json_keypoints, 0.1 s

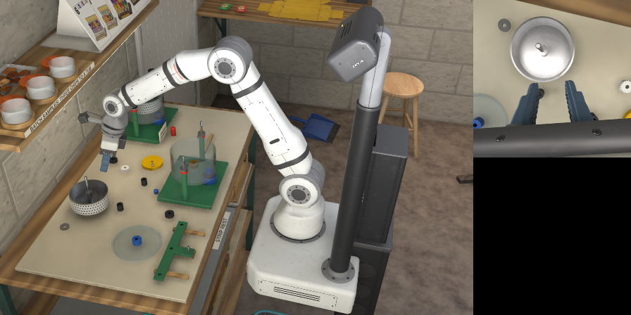R 658 19 170, 28 10 -96, 35 -94 1, 32. Base. Camera -57 1167 1166, 20 -77 -60, -96 -26 1
{"arm": {"points": [625.0, 7.6, 285.0, 649.3, 43.8, 170.2, 667.6, -4.8, 170.5]}, "base": [0.0, 0.0, 0.000]}

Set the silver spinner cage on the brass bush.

{"arm": {"points": [655.4, 32.5, 280.4, 686.0, 70.2, 167.7, 703.8, 21.4, 168.1]}, "base": [0.0, 0.0, -0.001]}
